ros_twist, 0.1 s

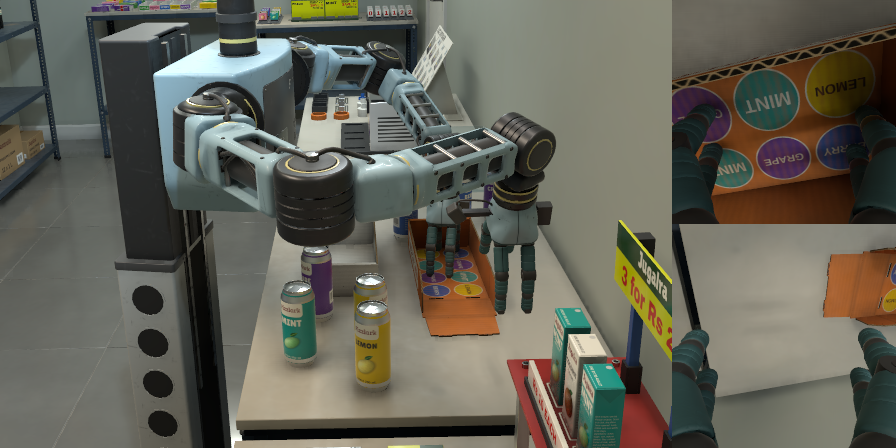R 489 -182 175, -5 26 -96, -20 94 26, 112, tips 19 -66 131, 19 66 131, -19 66 131, -19 -67 131. L 374 230 16, 0 0 -100, 5 100 0, 109, tips 18 64 132, 19 -62 132, -19 -62 132, -19 63 132. Base. Camera 468 -1331 699, -18 91 -36, 98 18 -3

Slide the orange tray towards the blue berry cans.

right_twist: {linear: {x: 0.000, y: 0.000, z: 0.000}, angular: {x: 0.00, y: 0.00, z: 0.00}}
right_gripper: {position: 0.111}
right_thumb: {thumb_x: 0.000, thumb_y: 0.000, thumb_z: 0.000}
right_index: {index_x: 0.000, index_y: 0.000, index_z: 0.000}
right_middle: {middle_x: 0.000, middle_y: 0.000, middle_z: 0.000}
right_ring: {ring_x: 0.000, ring_y: 0.000, ring_z: 0.000}
left_twist: {linear: {x: 0.002, y: 0.004, z: -0.002}, angular: {x: 0.00, y: 0.00, z: 0.00}}
left_gripper: {position: 0.091}
left_thumb: {thumb_x: 0.000, thumb_y: 0.000, thumb_z: 0.000}
left_index: {index_x: 0.000, index_y: 0.000, index_z: 0.000}
left_middle: {middle_x: 0.000, middle_y: 0.000, middle_z: 0.000}
left_ring: {ring_x: 0.000, ring_y: 0.000, ring_z: 0.000}
cmd_vel: {linear: {x: 0.000, y: 0.000}, angular: {z: 0.00}}
